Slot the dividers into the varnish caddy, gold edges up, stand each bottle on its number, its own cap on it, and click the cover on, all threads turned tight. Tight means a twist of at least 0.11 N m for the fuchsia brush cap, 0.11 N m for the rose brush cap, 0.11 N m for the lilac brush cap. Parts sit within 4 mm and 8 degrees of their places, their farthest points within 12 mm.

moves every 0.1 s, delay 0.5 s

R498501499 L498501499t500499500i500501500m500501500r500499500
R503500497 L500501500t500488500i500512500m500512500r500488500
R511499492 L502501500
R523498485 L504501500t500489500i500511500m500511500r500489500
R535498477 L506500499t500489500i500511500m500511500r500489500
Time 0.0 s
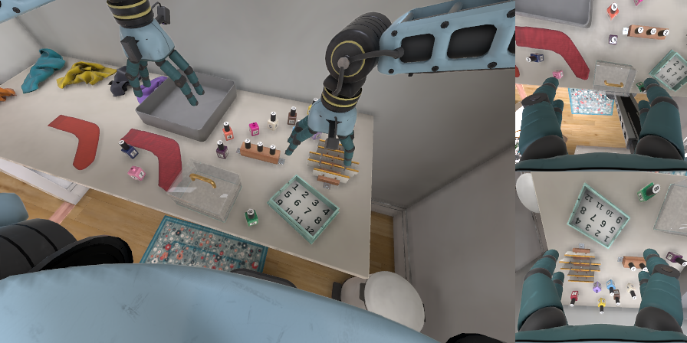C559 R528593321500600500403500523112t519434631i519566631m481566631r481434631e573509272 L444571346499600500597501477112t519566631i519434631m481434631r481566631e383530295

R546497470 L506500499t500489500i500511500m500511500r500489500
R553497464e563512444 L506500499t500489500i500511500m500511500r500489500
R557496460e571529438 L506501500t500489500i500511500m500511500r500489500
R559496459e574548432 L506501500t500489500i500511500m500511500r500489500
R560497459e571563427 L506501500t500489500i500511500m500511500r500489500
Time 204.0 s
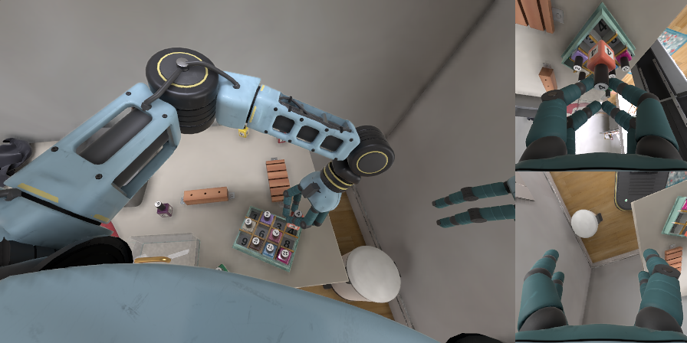C558 R592588278500600499403500523112t519434631i519566631m481566631r481434631e613553212 L514617291453586480539500408015t519516631i519484631m481493628r481508628e460550314

Lt500496499i500506498m500497501r500503501
Lt500497499i500505498m500496501r500504501
Li500506498m500497501r500503501
Lt500496499i500507498m500499500r500501500
Lt500495498i500509497m500502499r500498499
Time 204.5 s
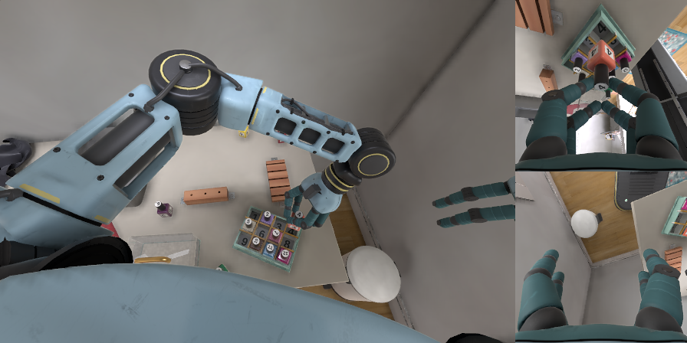C558 R592588278500600499403500523112t519434631i519566631m481566631r481434631e613553211 L514618291453586481538500408015t519516631i519484631m481493628r481508629e461550314

L497503500t500494498i500510496m500504499r500496498
L497512500
L497522500501500500500t500493498i500511496m500503499r500497499
L497529500
L497531500
L497530499t500494498i500509497m500499500r500500501
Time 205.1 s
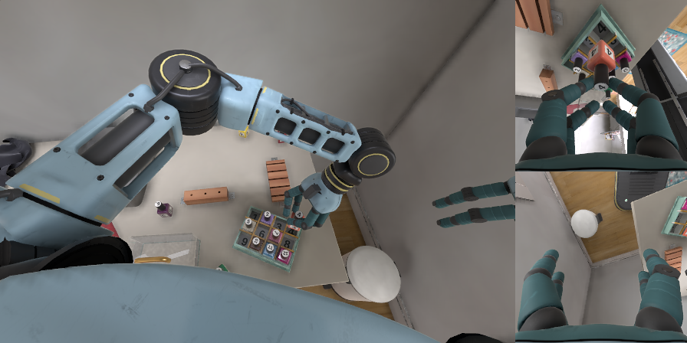C558 R592588278500600499403500523112t519434631i519566631m481566631r481434631e613553211 L514618291453586481538500408016t519516631i519484631m481491629r481510629e461550314

L497528500t500495499i500508498r500501501
L497527499t500496499i500507498m500498501r500502501
L497526500
L497522500t500497499i500506498m500497501r500503501
L497518500i500505498m500497501r500504501
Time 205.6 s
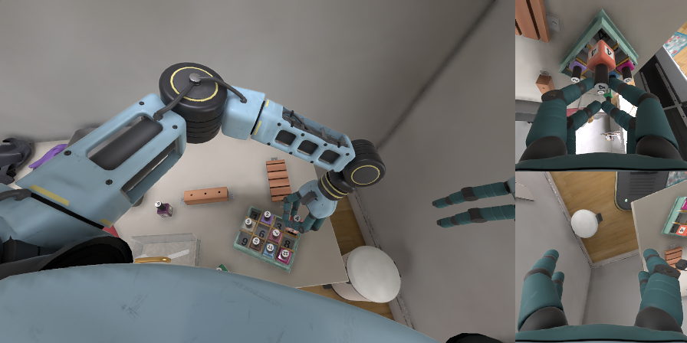C558 R592588278500600499403500523112t519434631i519566631m481566631r481434631e613553211 L514627291453586481538500408015t519516631i519484631m481493628r481508628e463554313

Lt500498499i500504498m500496501r500504501
L497506499i500504499
L497503499t500496499i500506498m500501500r500499500
Lt500493498i500510496m500505498r500494498
Lt500491497i500515494m500510496r500490496
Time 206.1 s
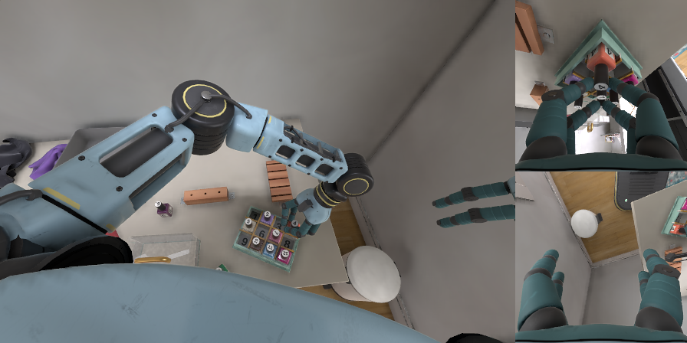C558 R592588278500600500403500523112t519434631i519566631m481566631r481434631e613553211 L514637291453586481538500408016t519516631i519484631m481491629r481510629e464560312

Li500514495m500508497r500492497
Lt500493498i500511496m500503499r500498499
Lt500495498i500509497m500499500r500501500
Lt500496499i500507498m500498501r500502501
Li500506498m500497501r500503501
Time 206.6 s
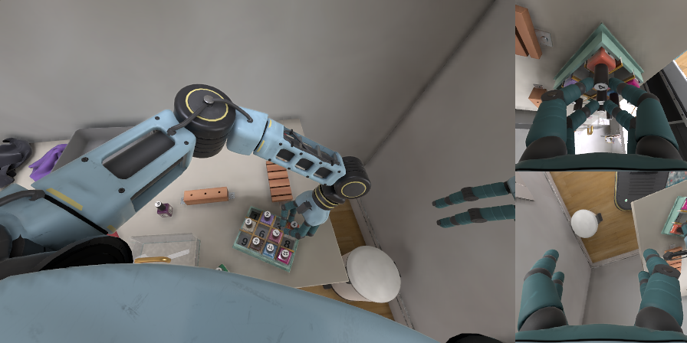C558 R592588278500600499403500523112t519434631i519566631m481566631r481434631e613553211 L514639291453586481538501408016t519516631i519484631m481491629r481510629e465562311

Lt500496499
Lm500498501
Lt500498499i500503499m500499500r500501500
L497502500t500500499i500501500m500501500r500499500
L497503500t500502500i500498500m500499500r500501500
Lt500504500i500496500m500497500r500503500
L497496499t500511500i500489500m500487501r500513501
L497485499t500509500m500485501r500514501e517492491
L495474507500505500500i500493500m500487502r500512502
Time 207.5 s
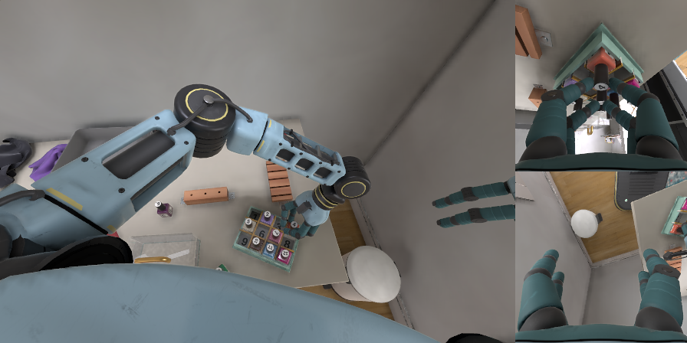C558 R592588278500600499403500523112t519434631i519566631m481566631r481434631e613553211 L514639291453586481538501408017t519517631i519484631m481491629r481510629e465562311

L490466521500513500500m500492501r500507501
L483468540500521500500r500504501
L476475558500527500500m500497500
L471485571500530500500r500502500
L469492578500532501500e497486501
